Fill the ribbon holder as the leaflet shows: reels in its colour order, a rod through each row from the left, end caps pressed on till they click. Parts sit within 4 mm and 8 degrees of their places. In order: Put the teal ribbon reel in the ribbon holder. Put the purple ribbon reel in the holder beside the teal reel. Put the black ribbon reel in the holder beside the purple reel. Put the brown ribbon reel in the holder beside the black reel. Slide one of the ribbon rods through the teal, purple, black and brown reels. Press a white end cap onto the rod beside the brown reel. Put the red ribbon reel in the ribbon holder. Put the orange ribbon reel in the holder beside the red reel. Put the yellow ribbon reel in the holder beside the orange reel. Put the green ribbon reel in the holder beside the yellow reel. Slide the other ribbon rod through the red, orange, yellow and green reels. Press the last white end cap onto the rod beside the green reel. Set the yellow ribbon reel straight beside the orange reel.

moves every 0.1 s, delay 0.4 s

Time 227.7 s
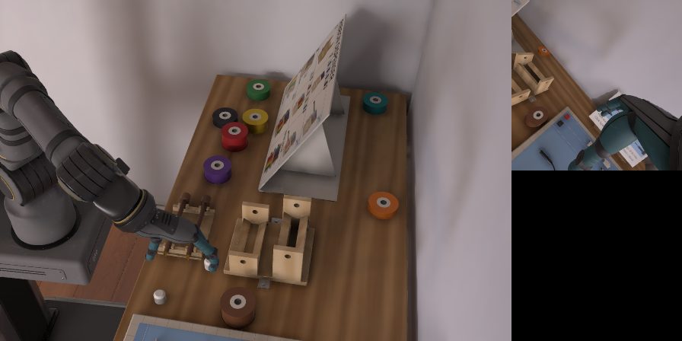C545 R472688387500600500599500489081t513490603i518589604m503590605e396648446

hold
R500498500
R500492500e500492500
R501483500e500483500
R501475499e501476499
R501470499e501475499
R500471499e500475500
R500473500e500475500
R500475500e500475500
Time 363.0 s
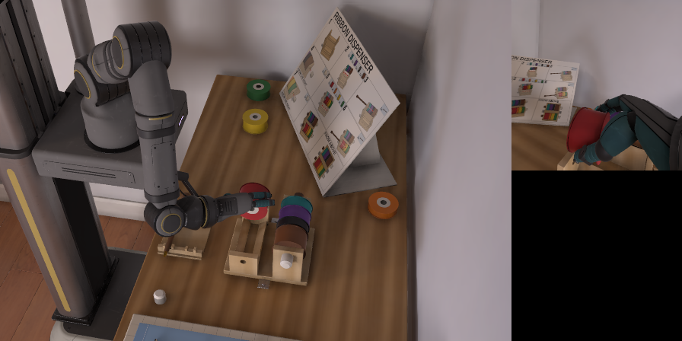C545 R498734460536567566593466484062t513503605i518577605m503578605e451644465

R500506501501499500500
R500517501502498500500
R500528501503498500500
R500533501
R500532501
R500527501t505545489
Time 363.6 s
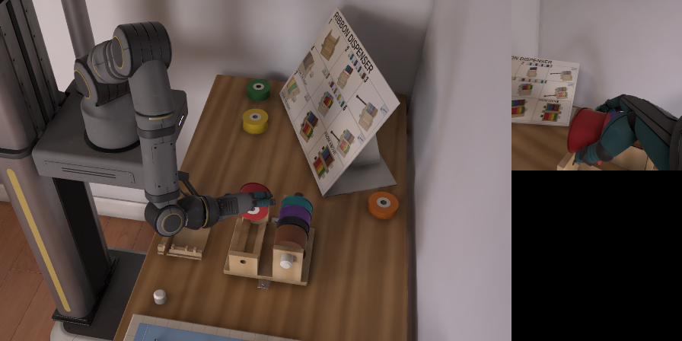C545 R498735460536566566593466484062t511503605i518577605m504578605e451644465

R500519501
R500509501
hold
hold
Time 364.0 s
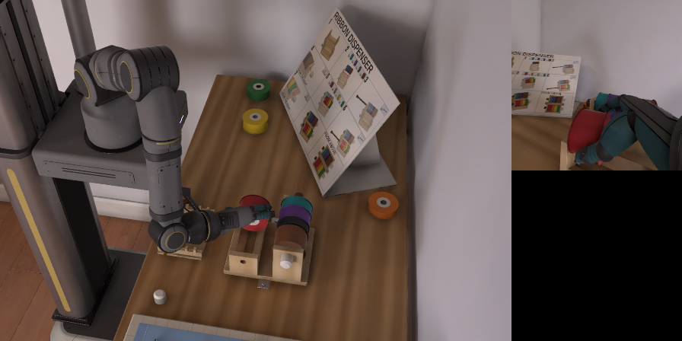C545 R498746460534564568593466485062t511503605i518577605m504578605e455654459

Rt503535495i499475498m500488499
Rt501512500i500491500m500496500
Rt500499500i500501500m500501500
Rt500499500i500501500
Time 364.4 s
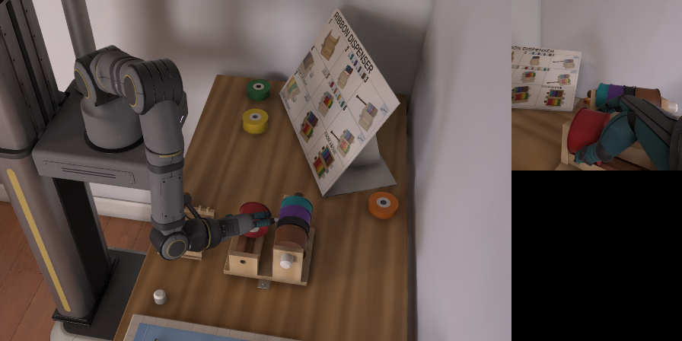C545 R498750461535565568593466485062t512503605i517577605m504578605e456658457

R500500500t500499500i500502500m501502500
Rt500499500i500502500m500502500
Rt500495500i500506500m500506500
Rt501492499i500508499m500508500
hold
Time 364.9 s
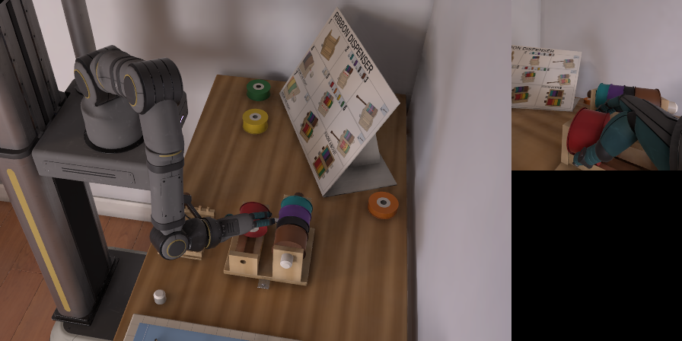C545 R498750461535565568593466485067t512500605i518579605m504579605e456658457

Ri500503500
hold
Rt500499500
hold
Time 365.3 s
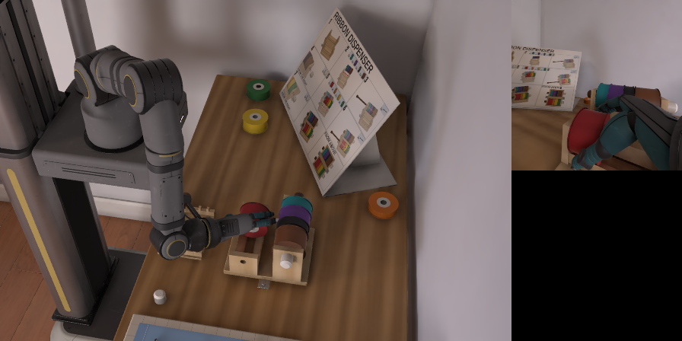C545 R498750461534565568593466485078t512495605i518585605m504585605e456658457

hold
hold
hold
R500497500
R500484500
